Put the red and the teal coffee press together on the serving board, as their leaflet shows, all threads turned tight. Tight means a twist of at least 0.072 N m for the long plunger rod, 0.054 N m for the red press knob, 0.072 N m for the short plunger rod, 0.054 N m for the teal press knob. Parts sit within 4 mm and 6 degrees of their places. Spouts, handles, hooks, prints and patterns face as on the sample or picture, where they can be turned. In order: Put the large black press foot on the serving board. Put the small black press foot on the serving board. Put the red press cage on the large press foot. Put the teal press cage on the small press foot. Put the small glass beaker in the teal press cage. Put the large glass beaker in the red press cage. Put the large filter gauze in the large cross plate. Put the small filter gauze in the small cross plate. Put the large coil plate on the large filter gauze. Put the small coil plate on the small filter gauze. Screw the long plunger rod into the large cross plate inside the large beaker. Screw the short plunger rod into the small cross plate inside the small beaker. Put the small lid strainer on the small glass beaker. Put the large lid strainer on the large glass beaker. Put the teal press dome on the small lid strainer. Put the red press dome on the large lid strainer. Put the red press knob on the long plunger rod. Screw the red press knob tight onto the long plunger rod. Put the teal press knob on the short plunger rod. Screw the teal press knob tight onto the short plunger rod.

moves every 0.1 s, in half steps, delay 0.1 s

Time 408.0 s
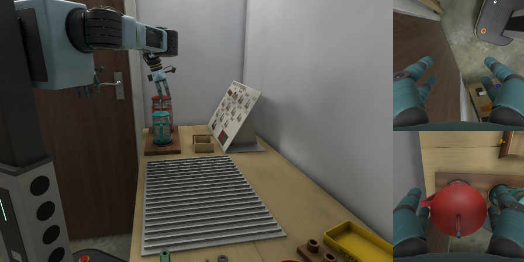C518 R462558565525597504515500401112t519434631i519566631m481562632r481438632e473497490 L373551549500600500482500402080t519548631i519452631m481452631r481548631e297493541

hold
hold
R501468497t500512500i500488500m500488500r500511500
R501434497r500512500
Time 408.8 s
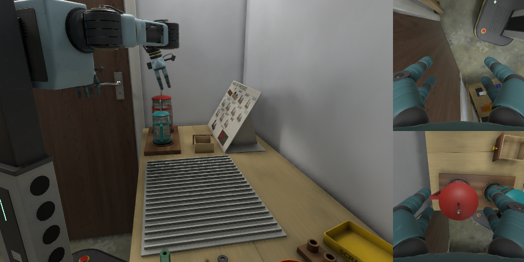C518 R462541565525597504516500401084t519451631i519551631m481551631r481449631e475490490 L373552549500600500482500402080t519548631i519452631m481452631r481548631e297493541

R545430431497492504500t500513500i500488500m500488500r500512500
R561472406496492505500t500512500i500489500m500489500r500511500
R571506391496490505500t500512500i500489500m500489500r500512500
R573524386496490505500t500512500i500488500m500488500r500512500
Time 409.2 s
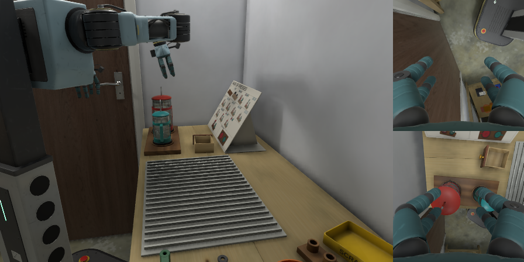C518 R470530553523597504520499402054t519467631i519537631m481538631r481463631e485484482 L373552549500600500482500402080t519548631i519452631m481452631r481548631e297493541

R573530386494488506500t500512500i500488500m500488500r500512500
R571532387494488506500t500505500i500488500m500488500r500512500
R571532387494488506500t500504500i500494500m500494500r500506500
R571532387494488506500i500494500m500494500r500506500
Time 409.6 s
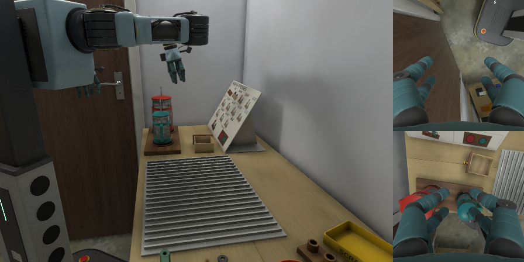C518 R483535534520598504528498404029t519479631i519523631m481524631r481477631e500487464 L373551549500600500482500402080t519548631i519452631m481452631r481548631e297493541

R571532387494488506500t500504500i500495499m500495499r500504499
R571534387494488506500t500508497i500488496m500488496r500511496
R571532387496488505500t499500500i500499500m500498500r500501500
R571532387496490505500t500498501
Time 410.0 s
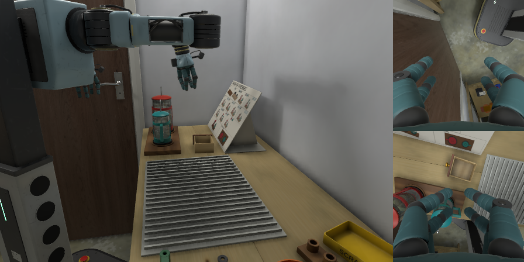C518 R495540515516599503535497406014t519485630i519515630m481516630r481484630e507490442 L373551549500600500482500402080t519548631i519452631m481452631r481548631e297493541

R571530387496490505500
R568530391496490505500
R563528398497492504500
R555524412499494503500m500501500
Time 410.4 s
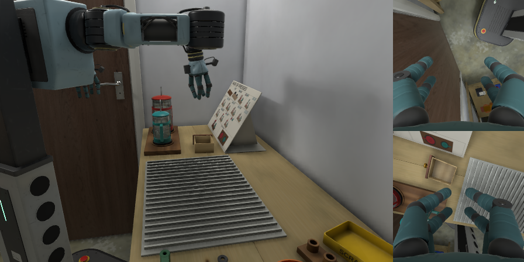C518 R508546496513599502541497409021t519481631i519519631m481518631r481481631e507490421 L373551549500600500482500402080t519548631i519452631m481452631r481548631e297493541

R535514443
R516506471
hold
hold
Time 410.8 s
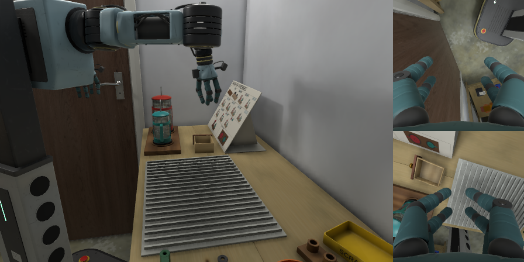C518 R514548486512599503543497410021t519481631i519519631m481519631r481481631e504489409 L373551549500600500482500402080t519548631i519452631m481452631r481548631e297493541

hold
hold
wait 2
R496498500
hold
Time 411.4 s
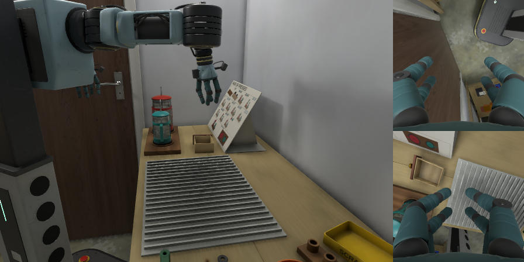C518 R514548486512599502543497410021t519481631i519519631m481519631r481481631e504489409 L373551549500600500482500402080t519548631i519452631m481452631r481548631e297493541

hold
hold
hold
B495496500
B486490500
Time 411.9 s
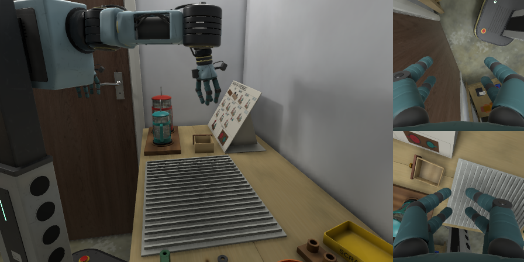C518 R513548487512599502543497410021t519481631i519519631m481519631r481481631e504489409 L373551549500600500482500402080t519548631i519452631m481452631r481548631e297493541

R499498494500500500500 B476483499
R501498488 B468477499
B461472499
B454467499
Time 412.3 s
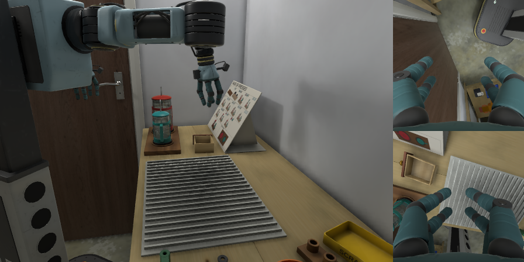C518 R515548476513599502542496409021t519481631i519519631m481519631r481481631e506489397 L375552538500600500482500402080t519548631i519452631m481452631r481548631e299493529

B450464498
B448463498
B448463499
B449464499
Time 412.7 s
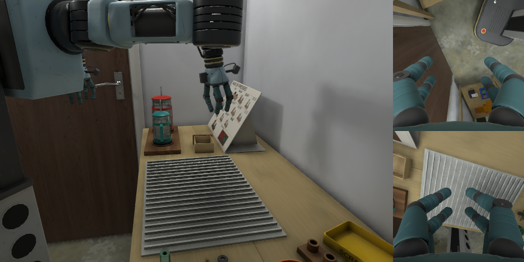C518 R520548449512599502542496409021t519481631i519519631m481519631r481481631e511489371 L381551512500600500482500402080t519548631i519452631m481452631r481548631e305493504

B453466499
B458469498
B465474499
B473480499
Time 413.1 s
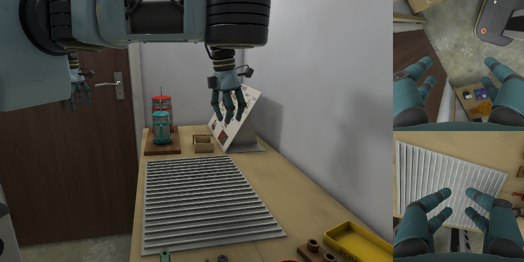C518 R525548422512599502542497409021t519481631i519519631m481519631r481481631e515489346 L386551486500600500481500402080t519548631i519452631m481452631r481548631e310494479

B481487500
B491494500
hold
hold
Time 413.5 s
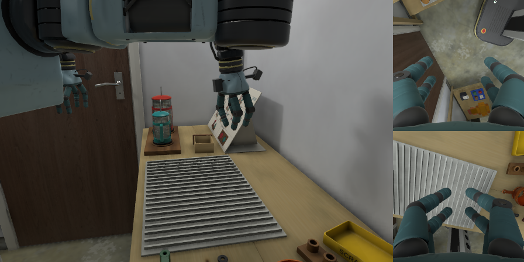C518 R527548411512599502542497409021t519481631i519519631m481519631r481481631e517489335 L388551475500600501481501402080t519548631i519452631m481452631r481548631e311494468

hold
hold
hold
hold
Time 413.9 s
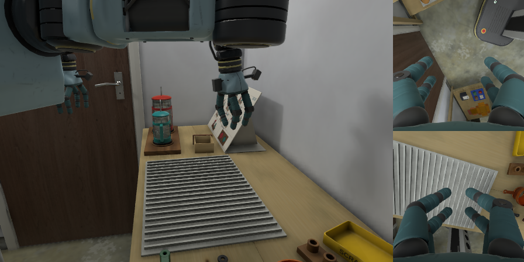C518 R527548413512599502542496409021t519481631i519519631m481519631r481481631e517489335 L388552477500600500481500402080t519548631i519452631m481452631r481548631e312494469

hold
hold
R513512477500498500500
R528524451500496500500
